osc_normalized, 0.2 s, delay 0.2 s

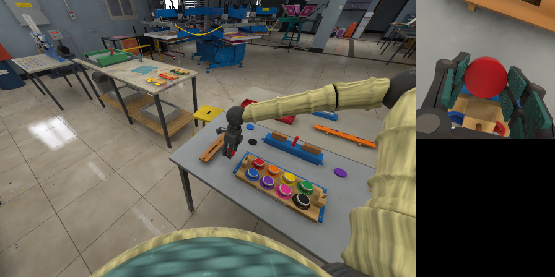R 644 -165 90, 1 1 -100, 76 -64 0, 53. Base. Head -4 43. Camera 133 -6 680, 72 -6 -69, -8 -100 0

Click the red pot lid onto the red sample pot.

[-0.090, -0.247, 0.086, 0.000, 0.000, 0.000, 0.20, 0.000, 0.000, 0.000, 0.000, 0.000]
